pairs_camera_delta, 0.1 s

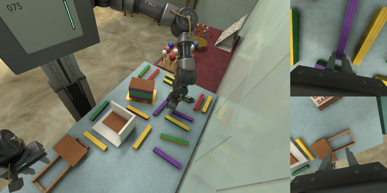R -391 258 515, -5 61 79, -72 52 -45, 42. L 162 82 859, -5 61 79, -47 68 -56, 19. Base. Camera 741, 5 -61 -79

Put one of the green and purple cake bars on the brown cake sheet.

R: position x=+0 y=+0 z=+0 | L: position x=+0 y=+0 z=+0 rotation rx=+0.0 ry=+0.0 rz=-0.1 grip=-4
